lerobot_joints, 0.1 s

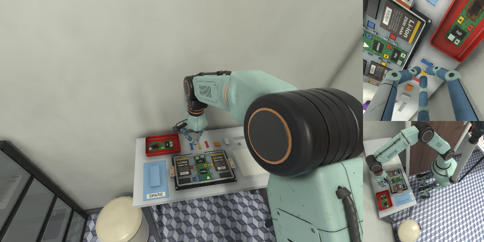R joints -21 30 76 -5 63 10, 527 202 860, -1 0 -100, 97 23 -1, 13, tips 0 -15 147, 13 7 146, -13 7 147. Torso joints 134. Base. Camera 69 217 1390, 73 6 -68, 8 -100 0
{"j1.pos": -21.0, "j2.pos": 30.4, "j3.pos": 75.9, "j4.pos": -4.8, "j5.pos": 63.4, "j6.pos": 9.7, "grip.pos": 9, "thumb_x.pos": 0.0, "thumb_y.pos": -14.6, "thumb_z.pos": 146.6, "index_x.pos": 12.9, "index_y.pos": 7.2, "index_z.pos": 146.3, "middle_x.pos": -12.8, "middle_y.pos": 7.2, "middle_z.pos": 146.9, "t1.pos": 134.3, "forward.pos": 0.0, "left.pos": 0.0, "turn_left.pos": 0.0}

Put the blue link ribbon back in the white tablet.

{"j1.pos": -21.3, "j2.pos": 30.9, "j3.pos": 77.1, "j4.pos": -4.9, "j5.pos": 61.7, "j6.pos": 10.7, "grip.pos": 10, "thumb_x.pos": 0.0, "thumb_y.pos": -15.4, "thumb_z.pos": 146.1, "index_x.pos": 13.8, "index_y.pos": 8.0, "index_z.pos": 147.2, "middle_x.pos": -13.1, "middle_y.pos": 6.9, "middle_z.pos": 146.5, "t1.pos": 134.3, "forward.pos": -0.1, "left.pos": -0.2, "turn_left.pos": 0.0}
